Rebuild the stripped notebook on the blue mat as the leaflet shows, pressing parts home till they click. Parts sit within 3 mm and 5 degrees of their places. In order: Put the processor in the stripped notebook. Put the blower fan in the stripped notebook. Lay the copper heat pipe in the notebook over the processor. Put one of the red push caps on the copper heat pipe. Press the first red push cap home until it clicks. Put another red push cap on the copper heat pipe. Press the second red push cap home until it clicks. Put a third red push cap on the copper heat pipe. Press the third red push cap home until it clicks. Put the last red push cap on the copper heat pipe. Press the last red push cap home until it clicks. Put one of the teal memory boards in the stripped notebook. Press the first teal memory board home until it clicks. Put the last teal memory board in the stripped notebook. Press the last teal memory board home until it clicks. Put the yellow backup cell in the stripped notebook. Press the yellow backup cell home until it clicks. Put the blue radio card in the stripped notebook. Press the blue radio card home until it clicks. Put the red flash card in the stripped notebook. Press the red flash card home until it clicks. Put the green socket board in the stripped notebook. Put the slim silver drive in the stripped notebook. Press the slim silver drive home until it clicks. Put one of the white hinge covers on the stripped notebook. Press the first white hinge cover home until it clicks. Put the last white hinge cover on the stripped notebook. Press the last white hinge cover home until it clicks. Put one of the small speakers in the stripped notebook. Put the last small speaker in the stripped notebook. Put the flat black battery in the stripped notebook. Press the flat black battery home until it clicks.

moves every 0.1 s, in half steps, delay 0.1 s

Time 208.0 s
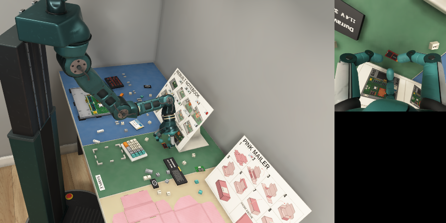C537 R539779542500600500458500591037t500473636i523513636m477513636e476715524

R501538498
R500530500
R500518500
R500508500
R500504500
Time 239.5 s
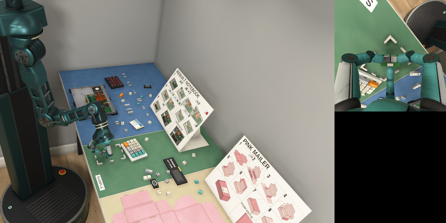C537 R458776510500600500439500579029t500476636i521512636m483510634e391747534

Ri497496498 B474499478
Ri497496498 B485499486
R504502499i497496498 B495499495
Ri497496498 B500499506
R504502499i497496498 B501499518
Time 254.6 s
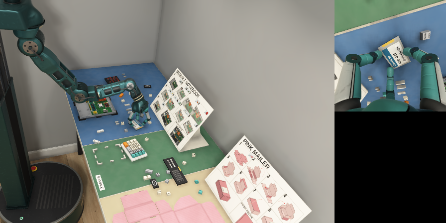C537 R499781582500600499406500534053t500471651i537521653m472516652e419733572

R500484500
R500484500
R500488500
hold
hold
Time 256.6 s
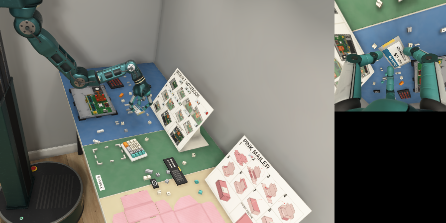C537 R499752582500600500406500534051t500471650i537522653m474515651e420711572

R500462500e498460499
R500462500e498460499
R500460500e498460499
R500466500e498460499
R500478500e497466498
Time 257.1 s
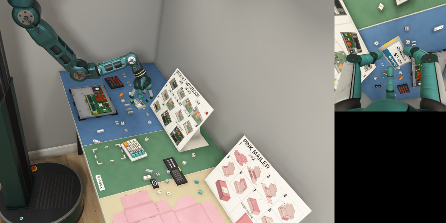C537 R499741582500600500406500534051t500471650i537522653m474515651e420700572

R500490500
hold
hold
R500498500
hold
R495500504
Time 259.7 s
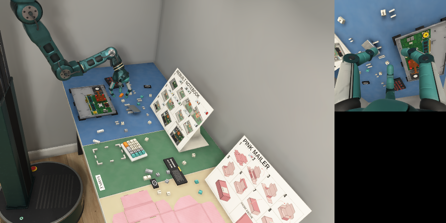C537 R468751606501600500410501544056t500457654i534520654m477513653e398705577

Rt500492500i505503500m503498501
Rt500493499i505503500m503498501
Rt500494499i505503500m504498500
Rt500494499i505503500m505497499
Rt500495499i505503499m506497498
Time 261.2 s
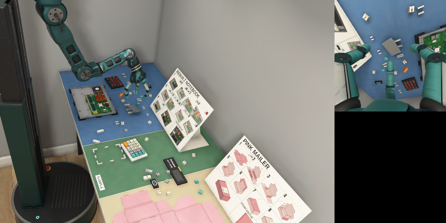C537 R495752610500600500410500544071t500440653i552530653m490506652e423705581

hold
hold
hold
hold
hold
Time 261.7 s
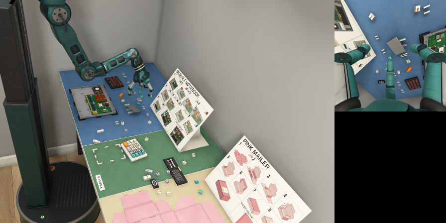C537 R497751610501600500410501544071t500440653i552530653m490506652e427705582

R501510503509514496500
R492516502519528493500
R485522502526540488500
R482528503533548485500
R482534505539556482500
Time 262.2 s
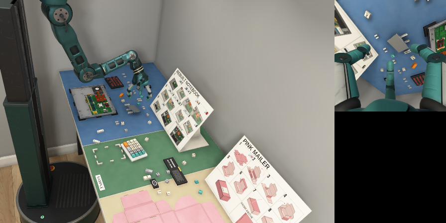C537 R496754611507599511419499559071t500440653i552530653m490506652e424707579

R483540508544562483500
R485540509543562484500
R486536508538558484500
R488530504533550485500
R492526502529540488500
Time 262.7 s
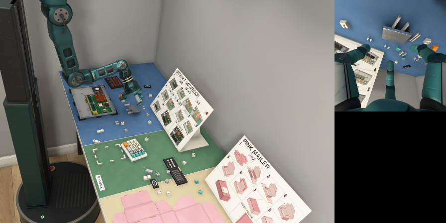C537 R493763614534587535458481589071t500440653i552530653m490506652e411710571

R496526502519526493500
R499528502509512496500
R500520500503504499500
R500510500
R500502500500502500500
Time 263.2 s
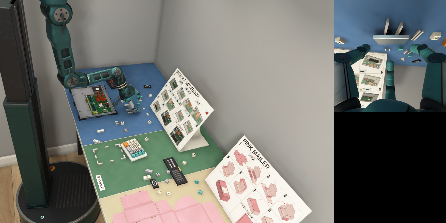C537 R492770614547579539476469592071t500440653i552530653m490506652e408711569

hold
hold
R500514500500498500500
R499528502
R499530502
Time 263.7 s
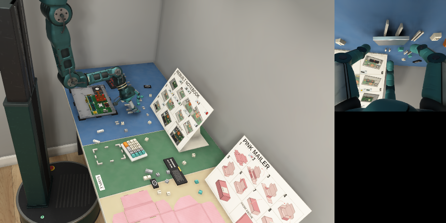C537 R492771614547579539476469592071t500440653i552530653m490506652e408711569

R500522500
R498514499
R498508499
hold
hold
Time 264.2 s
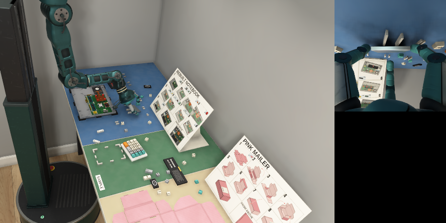C537 R491777615547579539476469592071t500440653i552530653m490506652e408711570

hold
Rt500510500i492495500
hold
hold
Rt500504500i495497500
Rt500505499i493496499
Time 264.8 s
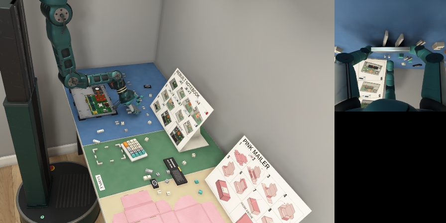C537 R491777615547579539476469592062t500448653i547527653m490506652e408711570

Rt500507499i490494499
Rt500508499i489493499
Rt500509499i488493499
Rt500510499
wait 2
R503498502497500505500
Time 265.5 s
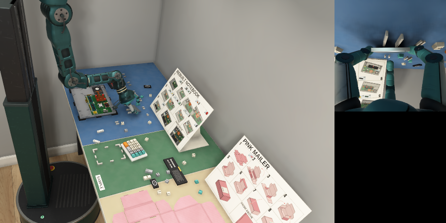C537 R491777615547579539476469592061t500449652i545526652m490506652e408711570

R505496503491500511500
R510494506486500515500
R511494509483500520500
R512492510481500523500
R512492510480498525500
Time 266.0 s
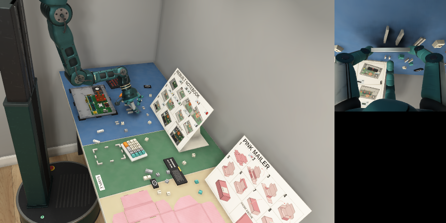C537 R493776616537588530479477595061t500449652i545526652m490506652e415709575

R512492510478500527500
R512494510477500528500
R513494513477500528500
R513496513478500527500
R512498510480500525500
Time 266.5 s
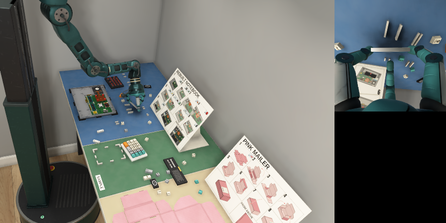C537 R496775618514598511483491598061t500449652i545526652m490506652e432702588

R511498509481500523500
R508490505488500516500
R503484502
R498486499
R497490498
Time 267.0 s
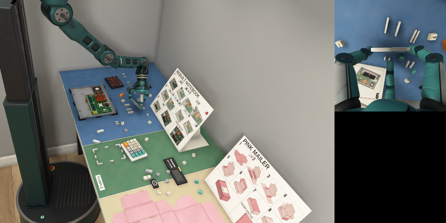C537 R498772620500600500483500599061t500449652i545526652m490506652e446689599

hold
hold
R502500501
hold
hold
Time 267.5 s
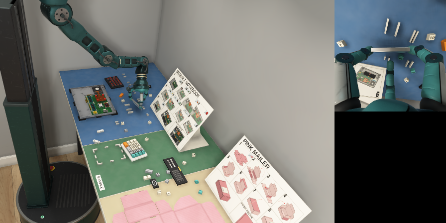C537 R497772619500600500483500599061t500449652i545526652m490506652e446690599

R500498493500492500500
R501496487500484500500
R501496479500476500500
R502494475500470500500
R499496471500466500500
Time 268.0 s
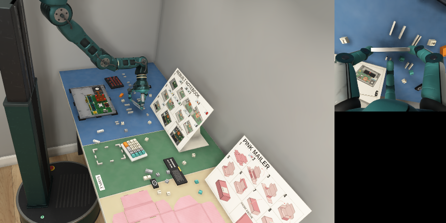C537 R498771616500600501470499596061t500449652i545526652m490506652e443693596

R499496471498464499500
R499496468498462499500
R499496468497462501500
R498500470490464505500
R499504471479464508500
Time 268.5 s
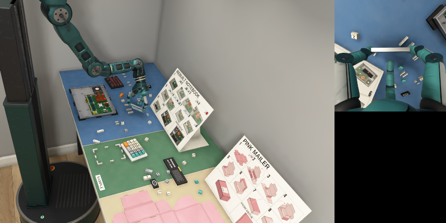C537 R497770608499600498440501580061t500449652i545526652m490506652e434701587

R499508471474462507500
R498508473473462505500
R498508470472464504500
R496508469473464502500
R494510468474464500500
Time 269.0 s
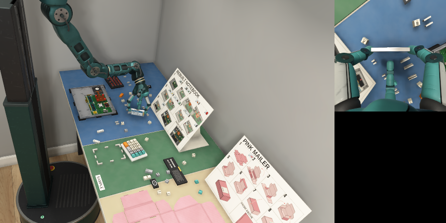C537 R497772600498597474417513554061t500449652i545526652m490506652e432702586

R495512466473464497500
R498510466472462496500
R496512465473464495500
R498512466474470493500
R499512464474478493500
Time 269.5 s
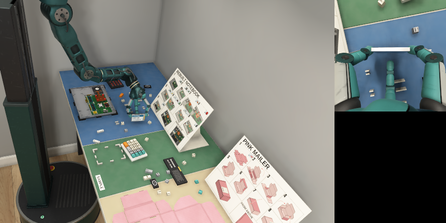C537 R496774590513587452405525519061t500449652i545526652m490506652e424706583

R502512466475488491500
R504512467478496491500
R505510473479500492500
R504510474481502493500
R503510488486500496500
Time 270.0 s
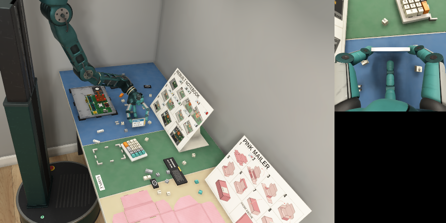C537 R498777581523574436406534506061t500449652i545526652m490506652e424706583

R498510499
R497508508
R495508511
R495506516504502500500
R494504517508502503500
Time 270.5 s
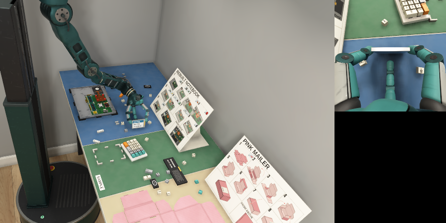C537 R497779582524571433407535504061t500449652i545526652m490506652e428704587

R493502519516500505500
R493502519521500508500
R492502516527500510500
R495500516530500512500
R496498510521500508500
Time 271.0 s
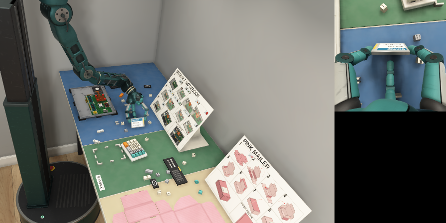C537 R495780587519583447405528510061t500449652i545526652m490506652e424706583

R500500504510500504500
hold
hold
R498500503514500504500
R497500505530500509500
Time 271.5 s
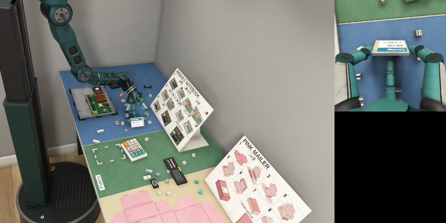C537 R495780588516587453404524513061t500449652i545526652m490506652e421707580

R497500505536500513500
R498500503536500513500
R500502504535500512500
R500504504535500512500
R501504503533500511500
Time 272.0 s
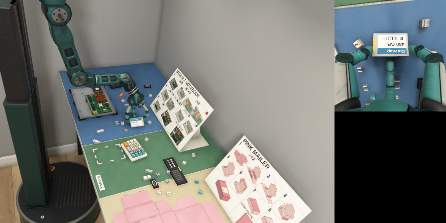C537 R494781591506598483402509518061t500449652i545526652m490506652e417709573

R500502500530500509500
R499504502524500508500
R499506502516500505500
R499506502510500504500
R500504500506500502500
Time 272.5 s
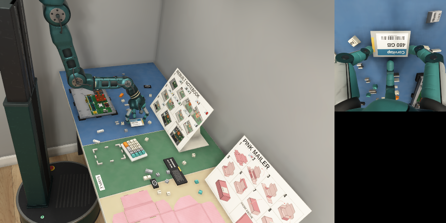C537 R494782592498600504402498518061t500449652i545526652m490506652e417709570

hold
hold
Rt500501500i496498500
Rt500502500i495497500
Rt500490500i503502500
Rt500484499i507504500
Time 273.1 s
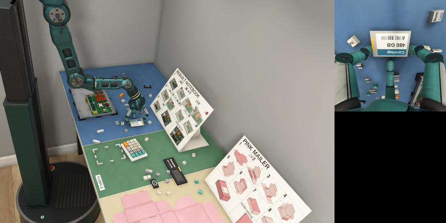C537 R494782592498600506402497518061t500448652i545526653m490506652e417709570

Rt500482498i511506500
Rt500494499i512507499
Rt500504500i511506498
Rt500508501i505503499
Rt500506501i497499500
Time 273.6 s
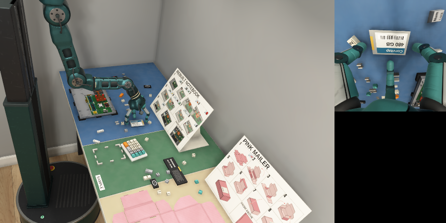C537 R494782592498600506402497518080t500433651i557533652m490506652e417709570

Rt500504501i494496501
Ri491495501
Ri490494501
Ri490494501
Ri491495501
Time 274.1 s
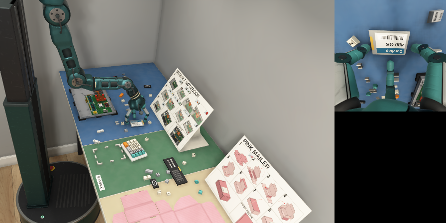C537 R493782592498600506402497518071t500440653i552530652m490506652e417709570

Ri494497501
R501500503i500500501
R501496503i506503501
R500490500i511506500
R500482500i507504499
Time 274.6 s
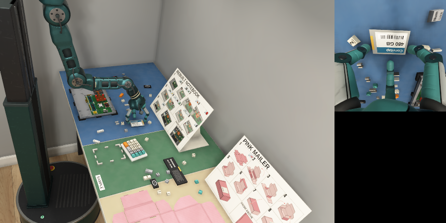C537 R494781592498600506402497518068t500440653i547527654m490506652e417709570

R500480500i502501499
R500486500i498499499
hold
hold
hold
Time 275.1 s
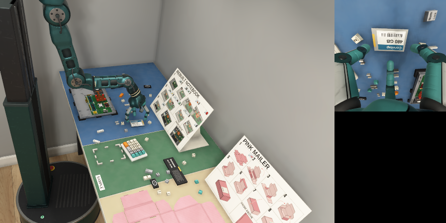C537 R494778592498600506402497518071t500440653i552530653m490506652e416710569

R503498495t500507500i496497500m470517500
R504496490498500499500t500513500i491495500
R505494489t500512500i490494500
R504496486497500501500t500500499i497498500m495503498
R506496487496500500500t500505499i489494499m512493496
R505496489t500502500i497498500m498501500
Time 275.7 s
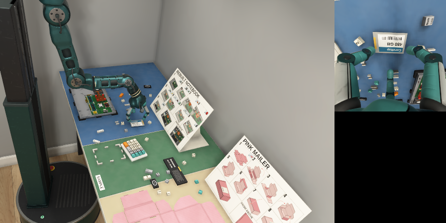C537 R494777589498600505402497518078t500451653i543525652m462522652e416710569

R505494489497498498500t500510499i490494498m504497499
R503494488t500500501i502501501m491505502
R503496488t500499500
R506496487497500501500i504502501
R506496487496500500500t500499500i502501500
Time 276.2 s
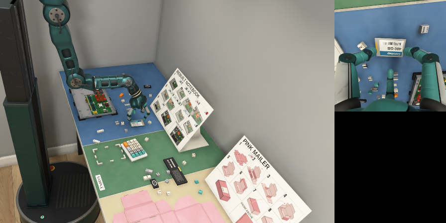C537 R496776586499600503402499517072t500455652i538522653m463522652e416710569

R505496489497500498500
R505496489
R505494489
R504494490
R504496490
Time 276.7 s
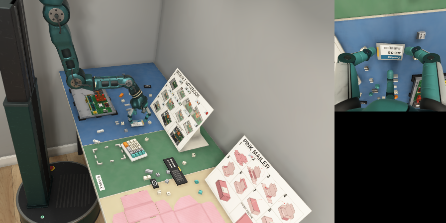C537 R497775583500600501402500518076t500454652i540523653m460523653e416710568

R504498490
R504498490498500499500
hold
R501502498
R500504500
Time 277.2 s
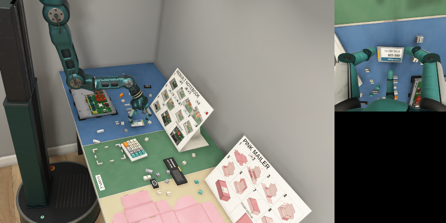C537 R498774581500600500402500518076t500454652i540523653m460523653e416710568

hold
hold
hold
R494492487500512500500
R488484471500526500500
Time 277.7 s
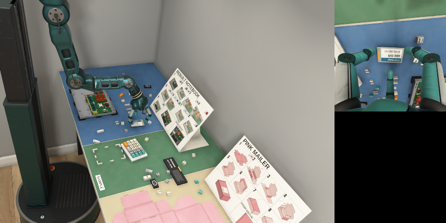C537 R498774581500600500402500518076t500454652i540523653m460523653e416710568

R480484452500540500500
R474492436500552500500
R467498420499564502500
R463500408499574502500
R460500402499578502500
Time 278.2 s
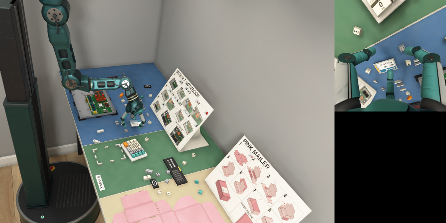C537 R491772565500600500420500560076t500454652i540523653m460523653e412710566

R459500401500580500500
R459498401500582500500
R460500399499582502500
R460500399498582503500
R460500399498580503500
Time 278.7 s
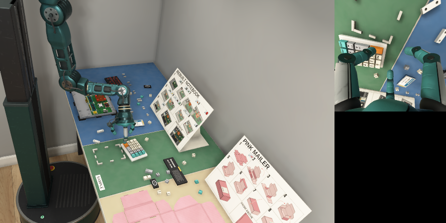C537 R480772538500600501482499598076t500454652i540523653m460523653e411710563

R460498399499580502500
R460498399497580501500
R459500401497582501500
R460500402499580502500
R460500402499580502500
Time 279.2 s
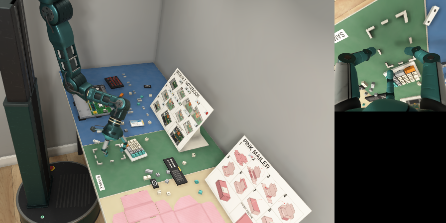C537 R469772512501600500553500585076t500454652i540523653m460523653e418709557

R462498403499578502500
R466498412499570502500
R470498424499560502500
R475498439500548500500
R481498455500536500500
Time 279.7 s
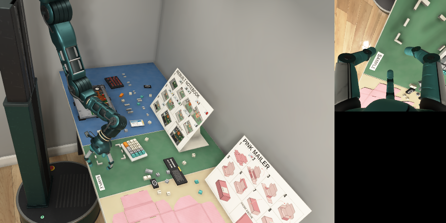C537 R460771489500600500593500536076t500454652i540523653m460523653e428703541

R489500476499520502500
hold
hold
hold
hold
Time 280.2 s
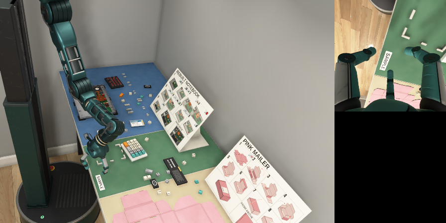C537 R458771484499600500597501524076t500454652i540523653m460523653e430700535

B499500500
B490500500
B476500500
B460500500
B450500500
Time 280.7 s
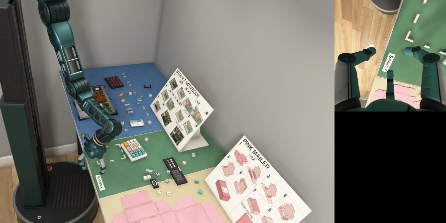C537 R453772484499600500597502525076t500454652i540523653m460523653e426700534

B447500500
B452500500
B464500500
B480500500
B495500503
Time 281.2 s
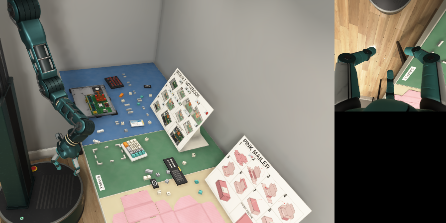C537 R427771479500600500597500524076t500454652i540523653m460523653e402701530

B501500512
B502500524
B500500536
R496498502 B500500545
B499500555
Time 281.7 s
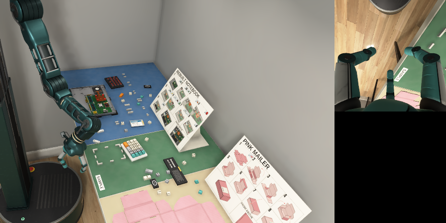C537 R434771486499600500595501532076t500454652i540523653m460523653e402700533

B500500563
R504500501 B500500570
B500500575
B500500579
B500500581
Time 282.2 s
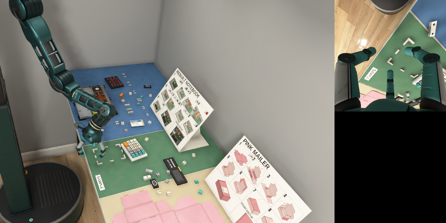C537 R449771508499600500584501554076t500454652i540523653m460523653e406700546

B500500580
B500500579
B500500575
B500500570
B500500563
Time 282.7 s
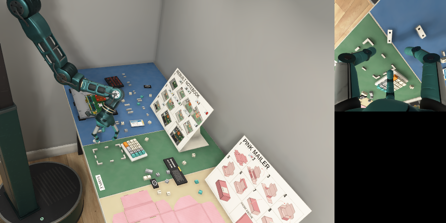C537 R459771538500600499565501576076t500454652i540523653m460523653e407700562

B500500555
B500500544
B500500534
R499500498 B500500523
B500500511
